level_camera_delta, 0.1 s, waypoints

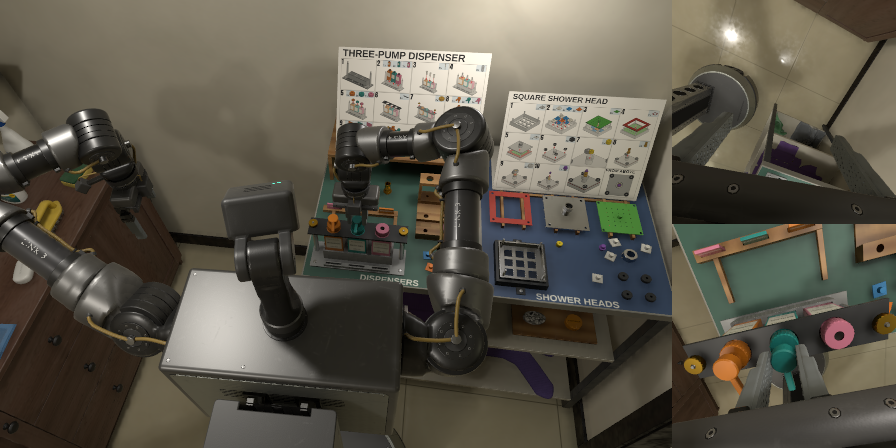R -2 1032 763, 0 100 1, 99 0 -16, 27. L -497 890 695, 0 100 0, -5 0 100, 110. Base. Camera 2057, -4 81 59, 100 6 0

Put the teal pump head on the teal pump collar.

R500513501499502500494 L500501503500501500500 B500500500
